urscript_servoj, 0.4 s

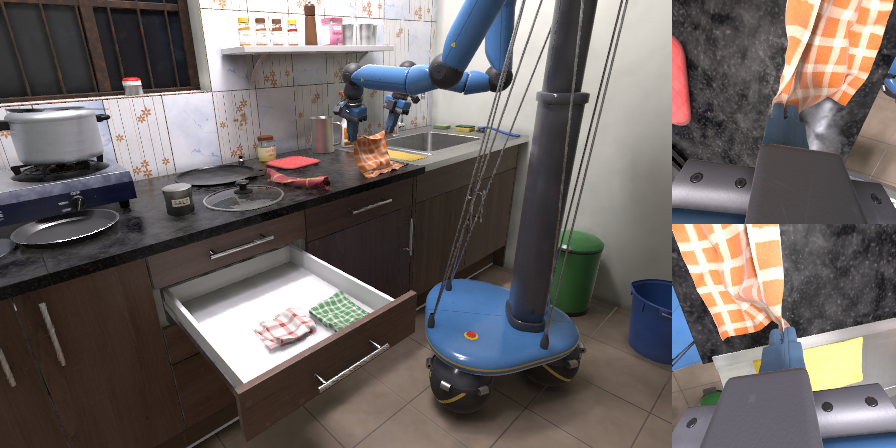R joints 2 -13 115 1 -86 -59, 420 -224 938, 29 1 -96, 80 -55 24, 2. L joints -25 21 75 12 -84 -101, 537 -52 937, 9 -28 -96, -80 56 -23, 2. Torso joints 818. Base. Camera 267 1377 1182, 22 -90 -37, -97 -22 -4
servoj([0.0389, -0.2195, 2.0065, 0.0234, -1.4931, -1.0260]) # right
rq_move(249) # right
servoj([-0.4412, 0.3668, 1.3003, 0.2143, -1.4668, -1.7601]) # left
rq_move(249) # left
set_torso([0.818])
set_base([0.000, 0.000, 0.0000])

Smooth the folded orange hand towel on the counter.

servoj([0.1221, -0.0711, 1.7846, 0.0451, -1.4591, -1.1029]) # right
rq_move(250) # right
servoj([-0.4678, 0.5929, 0.8496, 0.1856, -1.2647, -1.7686]) # left
rq_move(254) # left
